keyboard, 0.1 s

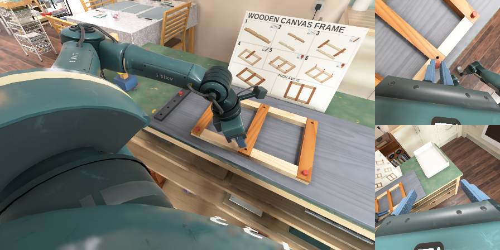R 487 49 -128, 57 65 51, 63 6 -78, 110. L 155 407 332, 45 89 -2, -3 -1 -100, 13. Base. Head 51 46. Camera 1336, 0 72 70, 100 0 0

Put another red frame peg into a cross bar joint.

L> d3 x13
